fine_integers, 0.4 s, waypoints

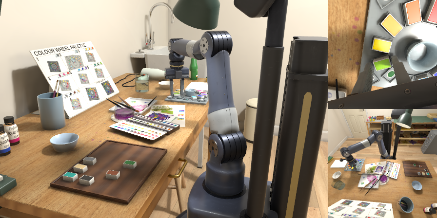R 358 -329 32, -1 0 -100, -86 -50 1, 37. Base. Camera -57 970 402, 33 -89 -32, -94 -35 -1
35803,-32852,3185,27198,-15604,-94,3701,0,0,0

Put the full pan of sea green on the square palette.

36079,-27221,7570,26659,-16496,-68,3701,5,6,-1
